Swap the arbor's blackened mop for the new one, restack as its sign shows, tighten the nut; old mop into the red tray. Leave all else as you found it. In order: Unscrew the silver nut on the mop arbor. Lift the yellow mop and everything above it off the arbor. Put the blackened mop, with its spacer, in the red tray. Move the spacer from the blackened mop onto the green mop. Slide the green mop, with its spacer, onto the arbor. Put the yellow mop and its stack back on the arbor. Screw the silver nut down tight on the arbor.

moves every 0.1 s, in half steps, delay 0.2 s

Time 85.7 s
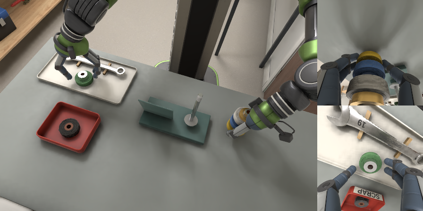C558 R446638367503599489598500522065t500458645i512541647m488540646e502569454 L565637321484597520422500437049t500533645i512467646m488467646e605553401

R501498504476500496500
R501498504482500497500
hold
hold
hold
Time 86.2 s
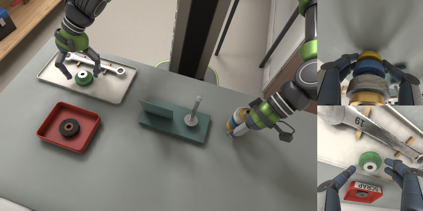C558 R446637368506596473598500522066t500458645i512541647m488541646e505570459 L565637321484597520422500437049t500533645i512467646m488467646e605553401

hold
R503506503
R503512503499500498500
R503518503
R501518502
hold
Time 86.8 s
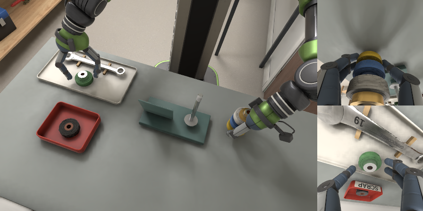C558 R446638368506596472598500522066t500458645i512541647m488541646e505570459 L565637321484597520422500437049t500533645i512467646m488467646e605553401

hold
hold
R501500502
Rt500509500i500492500m500492500
Rt500502500i500499500m500499500
R501500502498500501500t500507499i500494499m500494499
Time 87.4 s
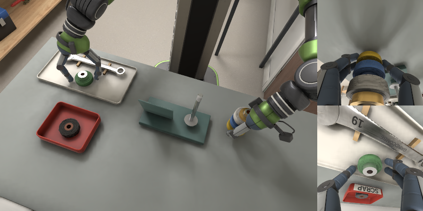C558 R446641368507596472598499522064t500459645i512541647m488540646e505570459 L565637322484597520422500437049t500533645i512467646m488467646e605553401

Rt500513497i500488498m500489498
Rt500519496i500484498m500485498
Ri500486498m500487498
Rt500516497i500485498m500486498
hold
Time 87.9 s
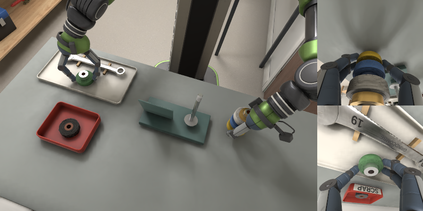C558 R446641368507596471598500522050t500467644i512535646m488533646e505570459 L565637321484597520422500437049t500533645i512467646m488467646e605553401

hold
R500488503
R501472502
R503448500
R510426497500496500500
R528410487500490500500
R552404476500482500500
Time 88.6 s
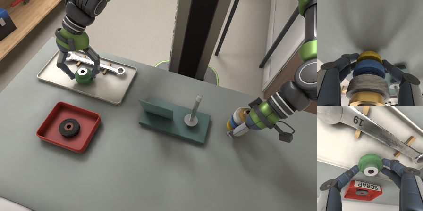C558 R446635368507596471597500522049t500467645i512534646m488533646e506570460 L565637321484597520422500437049t500533645i512467646m488467646e605553401

R577404461500476500500
R593406453500470500500
R602408448500468500500
R607410447500466500500
R609414448499466498500
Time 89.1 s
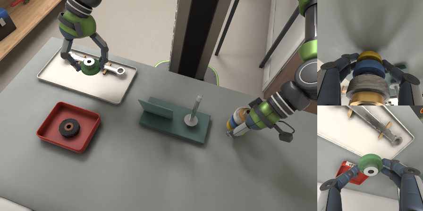C558 R460617360510596473593500537049t500467645i512534646m488533646e506570461 L565637321484597520422500437049t500533645i512467646m488467646e605553401

R613420445499464498500
R617428444499464498500
R621436443500464500500
R626448442500464500500
R630458441500464497500
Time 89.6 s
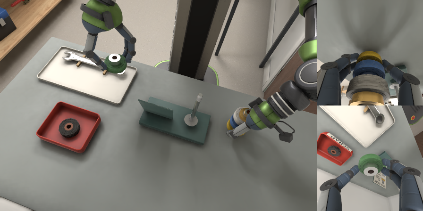C558 R479603350516596475583501556049t500467645i512534646m488533646e505569457 L565637321484597520422500437049t500533645i512467646m488467646e605553401

R632472440500464497500
R634482440499464498500
R634490440500466500500
R634494440499466498500
R631496443499468498500
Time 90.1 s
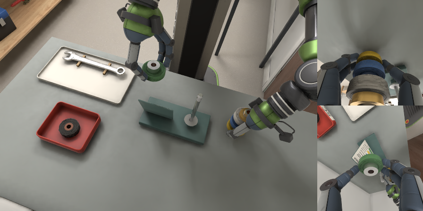C558 R505597338521596480567500574049t500467645i512534646m488533646e506568447 L565637321484597520422500437049t500533645i512467646m488467646e605553401

R622498448499470498500
R595504459500476500500
R565510473500482500500
R537510485
R517506496
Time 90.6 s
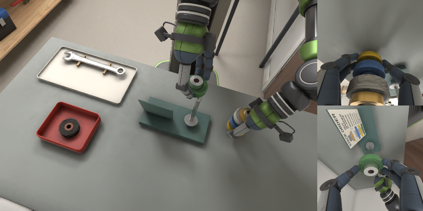C558 R528597328525596485551500586049t500467645i512534646m488533646e511566435 L565637321484597520422500437049t500533645i512467646m488467646e605553401

hold
hold
hold
hold
hold
hold
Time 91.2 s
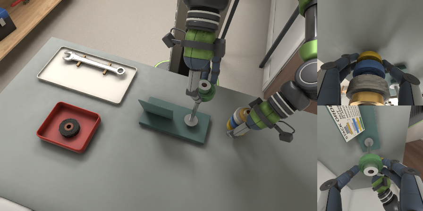C558 R531598326525596486549500587049t500467645i512534646m488533646e512565433 L565637321484597520422500437049t500533645i512467646m488467646e605553401

hold
R497498503
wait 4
R501500502
R500504500
R499508498
R499512498
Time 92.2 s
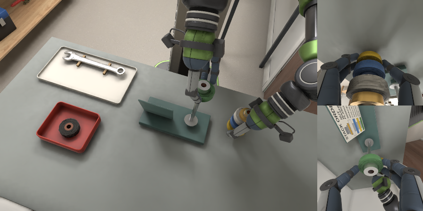C558 R531598326525596486549500587049t500467645i512534646m488533646e512565433 L565637321484597520422500437049t500533645i512467646m488467646e605553401

R500512500
R500514500
R500512503
hold
hold
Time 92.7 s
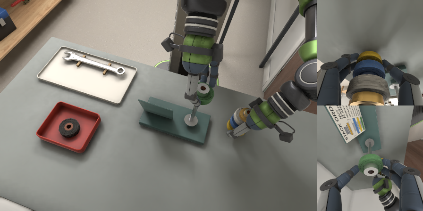C558 R531601326525596486549500587049t500467645i512534646m488533646e512565433 L565637321484597520422500437049t500533645i512467646m488467646e605553401

hold
hold
Lt500479496i500518495
hold
R500504503
R500514503
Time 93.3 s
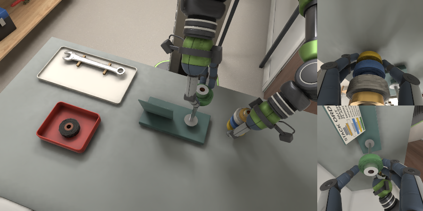C558 R531602326525596486549500587049t500467645i512534646m488533646e511565433 L565637321484597520422500437049t500533645i512468646m488467646e605553401

R500524503
R501530502
R501538502
R501548502
R500562503
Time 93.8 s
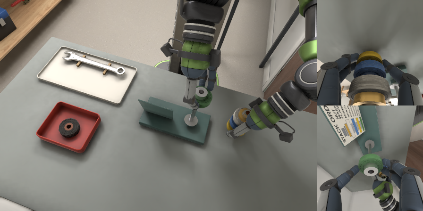C558 R531606326525596486549500587049t500467645i512534646m488533646e511565434 L565637321484597520422500437049t500534646i512468646m488467646e605553401

R501574502 Lt500479495i500516496m500517496
R501584502
R501588502
R501582502
R501570502
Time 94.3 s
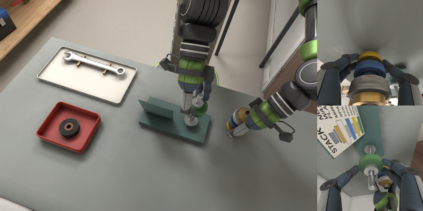C558 R530619326525596486549500587049t500467645i512534646m488533646e511566435 L565637321484597520422500437049t500534646i512468646m488467646e605553401

R501554502
R501538502
R501526502
hold
Rt500508499i500492499m500493499
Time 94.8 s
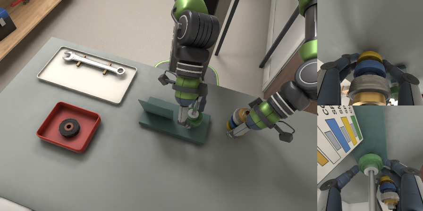C558 R530630326526596486549500587049t500467645i512534646m488533646e511565434 L565637321484597520422500437049t500534646i512468646m488467646e605553401

R501500502t500501500i500499500m500499500
Rt500499500i500501500m500501500
Rt500497500i500503500m500503500
Rt500497500i500504500m500504500
Rt500494500i500505500m500505500
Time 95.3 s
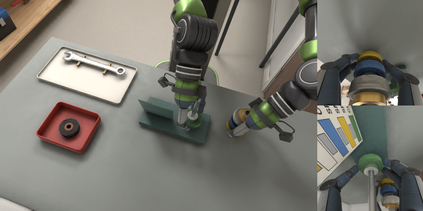C558 R531632326526596486549500587052t500466645i512535647m488534646e511565434 L565637322484597520422500437049t500534646i512468646m488467646e605553401

Ri500503500
R500498503500500500500
hold
hold
R501498502
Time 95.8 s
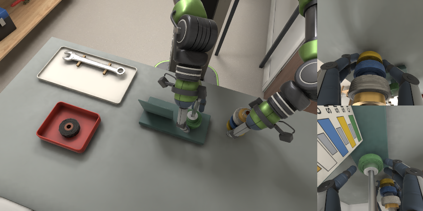C558 R531632326526595486549500587063t500459645i512540646m488539646e511565434 L565637321484597520422500437049t500534646i512468646m488467646e605553401

hold
Rt500500501
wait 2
R501474502 L500482503
R501448502 L500464503
R501414502 L500438503
R501394504 L501418502
R501380504 L501400502
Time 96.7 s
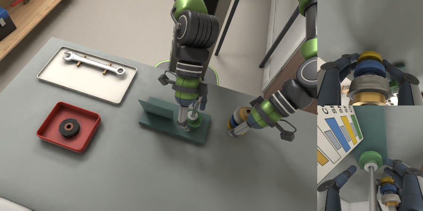C558 R531626325526595485549500587063t500459646i512540646m488539646e511566435 L565633321484597520422500437049t500534646i512468646m488467646e606554403

R493378508 L501390502
R464394516 L498384501
R427418528 L494386505
R395448541 L479390506
R373468553 L462398507
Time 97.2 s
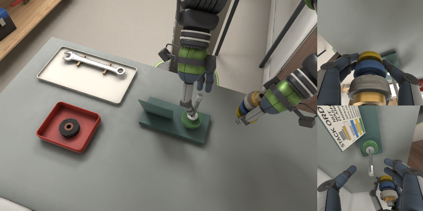C558 R527605327526596485549500587063t500459646i512540646m488539646e510566436 L565613321484597520422500437049t500534646i512468646m488467646e606557406

R365482565 L441416509
R364490574 L424436510
R368494581 L412460512
R375494580 L406478511
R393494571 L404490511
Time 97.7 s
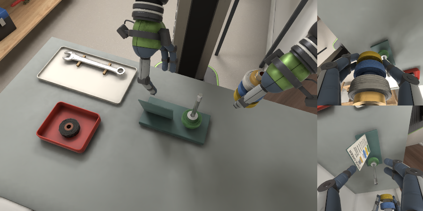C558 R504601337526595485549500587063t500459646i512540646m488539646e506568444 L556599322484597520422500437049t500534646i512468646m488467646e603556405

R417496557 L405498513
R449498539 L408500513
L418504513
L441512509
L464516506
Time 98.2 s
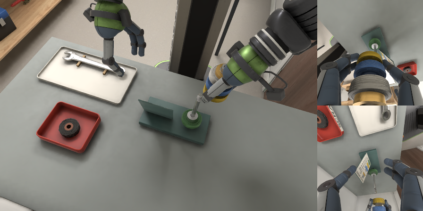C558 R486601349526595485549500587063t500459646i512540646m488539646e504569453 L535598325484597520422500437049t500534646i512468646m488467646e594552403

L484514503
L495508504
hold
hold
hold
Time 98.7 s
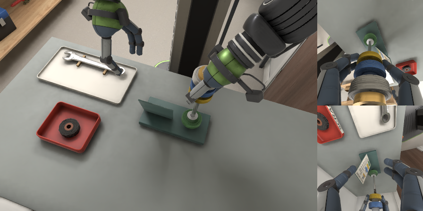C558 R485601349526596486549500587063t500459646i512540646m488539646e504569453 L531600325484597520422500437049t500534646i512468646m488467646e592551403

R501498502
hold
hold
R503498500 L504498502
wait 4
L504498502
L505502503
L505504503
L505508503
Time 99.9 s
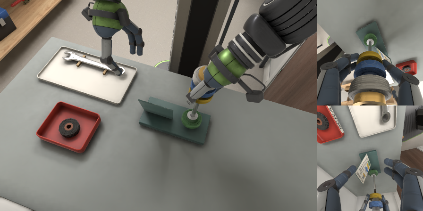C558 R485601349526596486549500587063t500459646i512540646m488539646e504569453 L531601325484597520422500437049t500534646i512468646m488467646e592551403

L503508503t500478494i500515496m500516496
L503510503
L503508503
hold
hold
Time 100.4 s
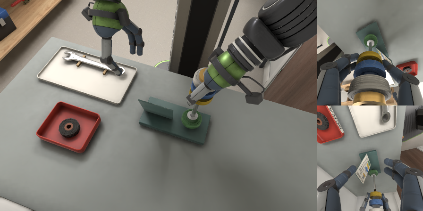C558 R485601349526596486549500587063t500459646i512540646m488539646e504569453 L531603325484597520422500437049t500533646i512468646m488467646e592551403

Lt500478494i500517496m500518496
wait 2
L503508503
L503520503
L503532503
L503536503
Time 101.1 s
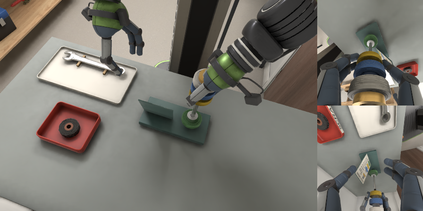C558 R485601349526596486549500587063t500459646i512540646m488539646e504569453 L531603325484597520422500437049t500533646i512468646m488467646e592552403

L504538502
L504538502
L504540502
L504540502
L503538503
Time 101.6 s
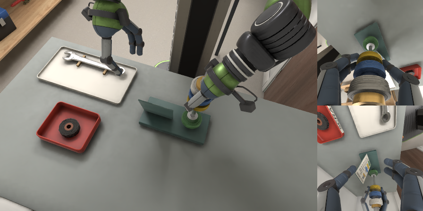C558 R485601349526596486549500587063t500459646i512540646m488539646e504569453 L531611325484597520422500437049t500533646i512468646m488467646e592551403

L503538503
L503536503
L504532502
L504528502
L504524502
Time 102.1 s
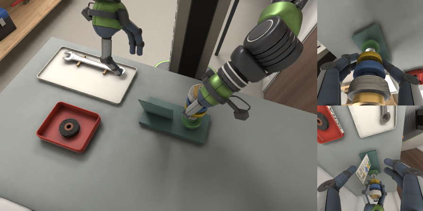C558 R485601349526596486549500587063t500459646i512540646m488539646e504569453 L531619325484597520422500437049t500533646i512468646m488467646e592551402

L504522502
L504520502
L504520502
L503518503
L503512503
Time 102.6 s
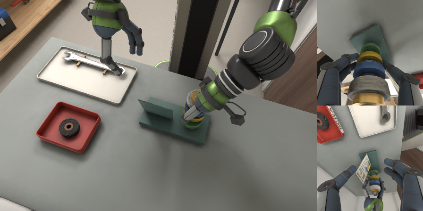C558 R485601349526596486549500587063t500459646i512540646m488539646e504569453 L531624325484597520422500437049t500533646i512468646m488467646e591550401

L503508503t500483496i500512498m500513498
Lt500494499i500504499m500505499
Lt500501500i500499500m500499500
Lt500502500i500498500m500498500
Lt500503500i500497500m500497500
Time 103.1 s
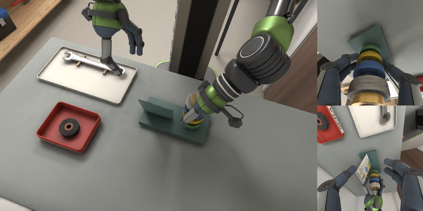C558 R485601349526596486549500587063t500459646i512540646m488539646e504569453 L531627325484597520422500437051t500534646i512467646m488466646e591549400

Lt500504500i500496500m500496500
Lt500506500i500495500m500495500
hold
Lt500502500
hold
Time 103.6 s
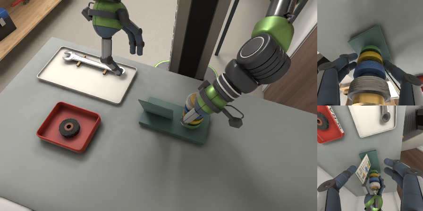C558 R485601349526596486549500587063t500459646i512540646m488539646e504569453 L531627325484597520422500437060t500539646i512463646m488462646e591549400

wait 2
L501478502
L501458502i500499501
L501436502
L503422503
L500414503499500498500
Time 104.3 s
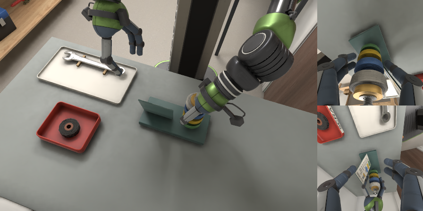C558 R485601349526596486549500587063t500459646i512540646m488539646e504569453 L531624325484597520422500437064t500541646i512460646m488460646e591550401

L500416503496498495500
L498432504490492488500
L498450504483486483500
L497466505477480478500
L497476505474480477500t500496500i500504500m500504501
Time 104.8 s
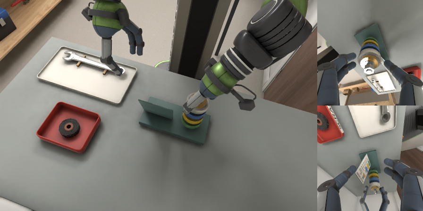C558 R485601349526596486549500587063t500459646i512540646m488539646e504569453 L531609325487598517424501435064t500541646i512460647m488460646e592552404

L499482506478482479500t500488500i500512500m500512501
L500486503483486485500t500488500i500512500m500512500
L500492503490492490500t500488500i500512500m500512500
Lt500491500i500509500m500509500
Lt500494499i500505499m500505499
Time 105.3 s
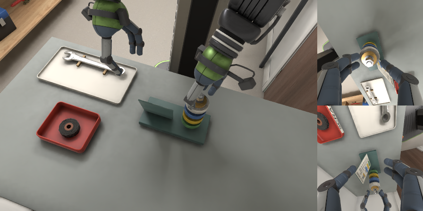C558 R485601349526596486549500587063t500459646i512540646m488539646e504569453 L531605325499600502432500427044t500531646i512470647m488470647e590555410

Lt500497500i500504500m500503500
Lt500496499i500504499m500504499
Lt500488496i500509497m500509497
Lt500498500i500502500m500502500
Lt500494498i500505499m500505499
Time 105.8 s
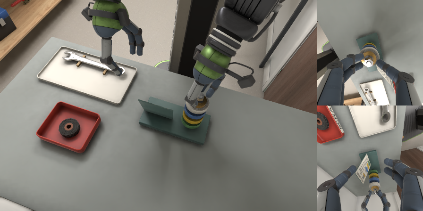C558 R485601349526596486549500587063t500459646i512540646m488539646e504569453 L531605325500600500433500426027t500522645i512478646m488478646e589555411

L503498503498498501500t500501502i500500502m500500502
Lt500498501i500503501m500503501
Lt500499502i500503501m500503501
L500498503t500497499i500504499m500504499
Lt500489496i500510497m500510497
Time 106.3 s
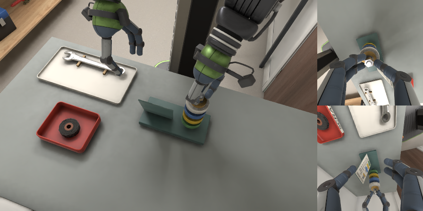C558 R485601349526596486549500587063t500459646i512540646m488539646e504569453 L531605325500600500433500426016t500516645i512484647m488483647e590555411

Lt500495498i500504498m500505498
L501498502t500496499i500504499
Lm500503499
L503498503500510500500
L503498503502552499500
L501500504502596499500
L501500504500634500500i500503499
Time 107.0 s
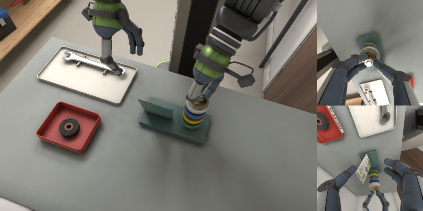C558 R485601349526596486549500587063t500459646i512540646m488539646e504569453 L530605326500600500431500427012t500515645i512486646m488486646e590555411

L501500504500654503500
L501498504500662503500m500502500
L503498503501666504500m500501500
L504498505501666504500
L504498505500668503500
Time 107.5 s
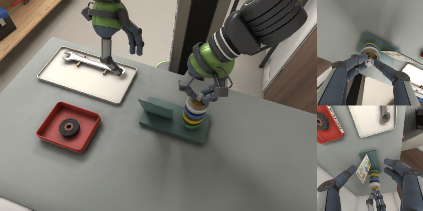C558 R485601349526596486549500587063t500459646i512540646m488539646e504569453 L530605326502600499402502519011t500515645i512487646m488487646e588547399

L504498505497668503500t500497499i500501500
L505496506494660502500t500497499
L505496506496626501500t500499500m500501500
Lt500500499i500499500m500499500
L504496505503498500500t500501500i500497500m500498500
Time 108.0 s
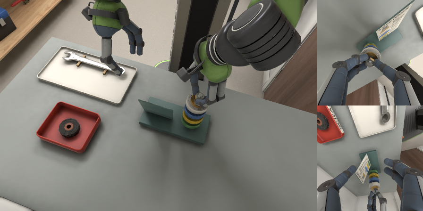C558 R485601349526596486549500587063t500459646i512540646m488539646e504569453 L530605326498600496462503592012t500516645i512487646m488487646e580532387

L503498503506424498500t500503500i500496500m500496500
L501498502509372498500t500504500i500495500m500496500
L503498503509348498500t500505500i500494500m500495500
L501496504506338501500t500505500m500496500
L501496504504336502500t500502500
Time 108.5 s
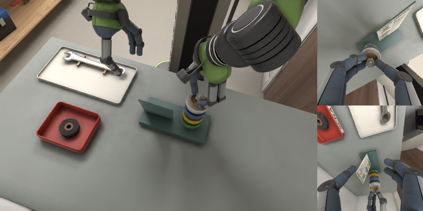C558 R485601349526596486549500587063t500459646i512540646m488539646e504569453 L530605326500600497443502582020t500520645i512483646m488482646e580532387

L501496504501334504500
L501498504501334504500t500496500i500503500m500504500
L500498503498336504500
L498496501498344504500t500496500i500504500
L497496500495376504500t500496500i500504500m500504500
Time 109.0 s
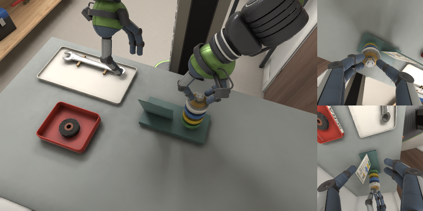C558 R485601349526596486549500587063t500459646i512540646m488539646e504569453 L531605326502600501401502486024t500521645i512480646m488481646e589550402

L497496500495420504500t500501500i500499500m500499500
L498498501497496503500t500495498i500503499m500504499
L501500504500566500500t500489496i500507498m500509497
L503498503500620500500t500483493i500513496m500514495
L503498503500648500500t500485493i500512495m500513495
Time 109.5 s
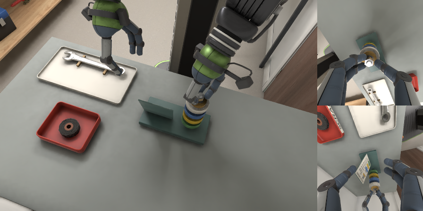C558 R485601349526596486549500587063t500459646i512540646m488539646e504569453 L530605326501600500421501439013t500515644i512485645m488485646e590555410

L503498503501662502500t500486494i500508497m500510496
L503496503501666504500t500488496i500506498m500509497
L503496503501668504500t500489496
L504496505501668504500i500505498m500508497
L504496505498668504500t500490496
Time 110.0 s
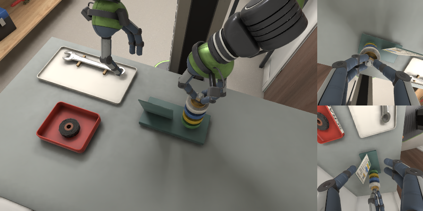C558 R485601349526596486549500587063t500459646i512540646m488539646e504569453 L530605326502600499403502526009t500514644i512488645m488487645e588548400

L504496505495666504500t500492497i500504499m500506498
L505494506495634504500t500496499i500501500m500503499
L505494506498592501500t500500499i500499500m500499500
L503496503503514500500t500501500i500498500m500498500
L501498502506438498500t500503500i500497500m500497500
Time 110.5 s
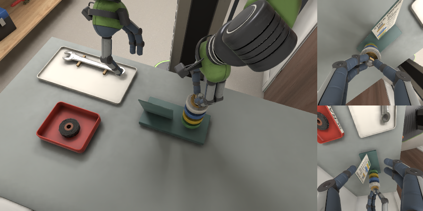C558 R485601349526596486549500587063t500459646i512540646m488539646e504569453 L531605326497600495478504597011t500516644i512488645m488487646e578527385

L501498502509380498500t500503500i500496500m500496500
L501498504507350499500
L501496504506340501500m500498500
L501496504504336502500
L501496504503334503500
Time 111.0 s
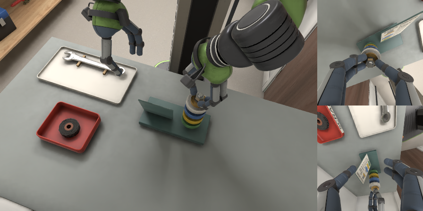C558 R485601349526596486549500587063t500459646i512540646m488539646e504569453 L530606326501600498430502571020t500520644i512484645m488483646e582535389

L501498504501334504500t500501502i500499502m500500501
L500496503498336504500t500499502i500502502m500503501
L500496503498340504500t500498501
L498496501497368505500t500495500i500503500
L497496500497408505500t500496499i500503499m500502499
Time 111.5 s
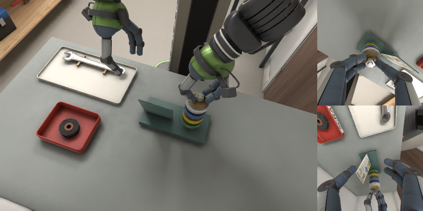C558 R485601349526596486549500587063t500459646i512540646m488539646e504569453 L531605326502600501409502459018t500519646i512484647m488484647e590553407

L498496501497480503500t500493497i500506497m500505498
L500498503500554500500t500495498i500505498m500505498
L500498503500612500500t500498499i500502499m500503499
L500498503500646500500t500497499i500503500m500504499
L501498504500660503500t500496499
